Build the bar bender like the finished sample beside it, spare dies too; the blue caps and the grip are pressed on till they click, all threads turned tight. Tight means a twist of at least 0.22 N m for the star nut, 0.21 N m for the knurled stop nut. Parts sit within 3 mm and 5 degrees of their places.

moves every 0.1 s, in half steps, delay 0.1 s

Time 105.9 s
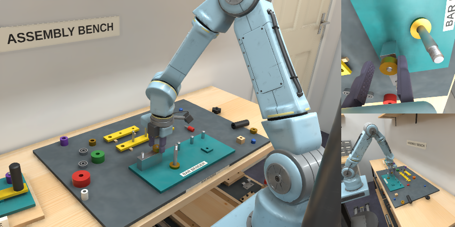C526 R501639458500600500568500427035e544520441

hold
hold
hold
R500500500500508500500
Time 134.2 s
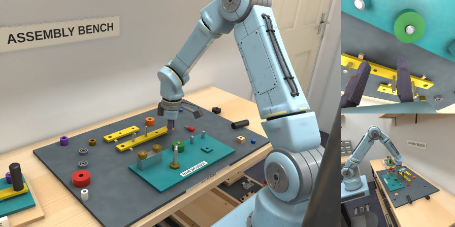C526 R508640489500600500491500400045e547526450

R456504598500452500500
R455504602500454500500
R457504594501456502500
R462504585501460502500
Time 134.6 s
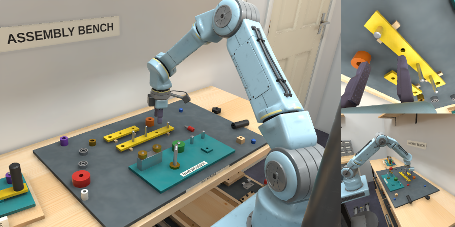C526 R499641510501600499527499404045e546538463

R471502565502470500500
R482502539500482500500
R491500518500490500500
hold
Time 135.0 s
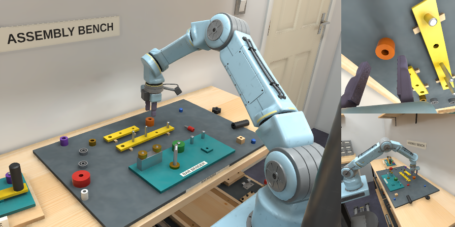C526 R494641522500600499545499411045e543549471

hold
R498500500
hold
R500510500
R500524500
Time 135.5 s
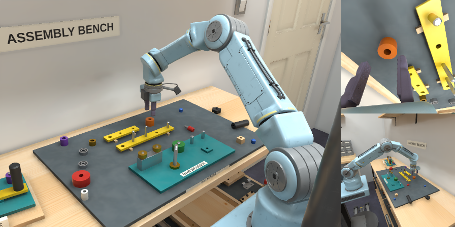C526 R493641523500600500546500411045e543550471

R500538502
R498544501
R500540500502500500500
R500524500
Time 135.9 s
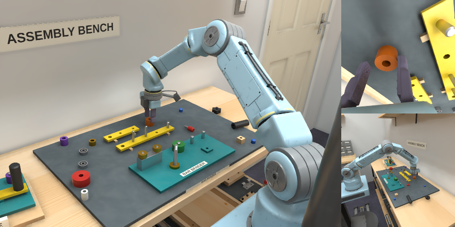C526 R493650523500600500546500411045e541554473

R500512500500500500478
R497504503
hold
hold
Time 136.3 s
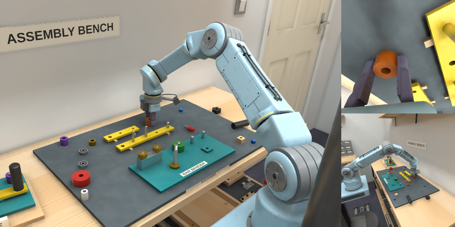C526 R493652523500600500546500411034e541556474

hold
hold
hold
hold
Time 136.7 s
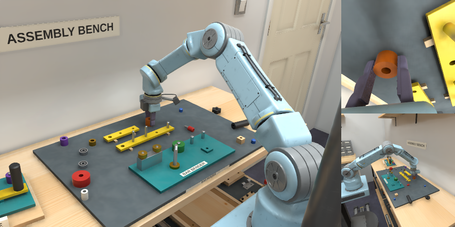C526 R493652523500600500546500411033e541556474

R502476499
R508454492
R530442473500496500500
R551444453500490500500
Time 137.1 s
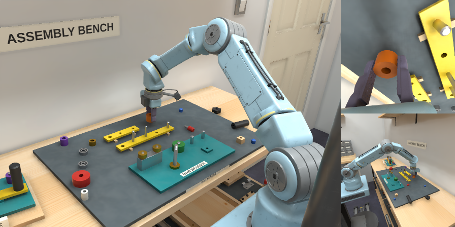C526 R494646522500600500546500411033e542553472

R570458437500486500500
R577480431500482500500
R580494428500480500500
R580496428500482500500
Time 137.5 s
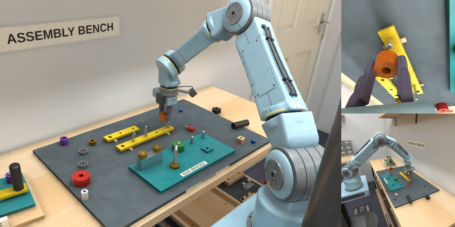C526 R509638509500600501556501417033e553537465

R575496432498484500500
R568498437498486500500
R551498455500490500500
R529498474500494500500
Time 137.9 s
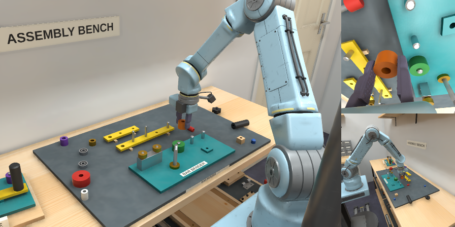C526 R525638494500600500565500424033e563527456

R514500487
R508500492500498500500
hold
hold
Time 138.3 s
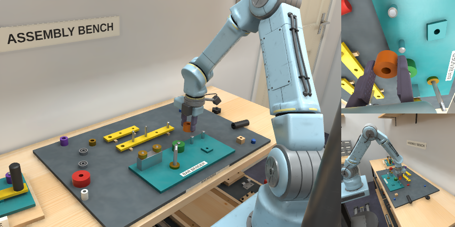C526 R528638491500600500567500426033e566524454

hold
R511500488
R522502477
R520508478
R511516488
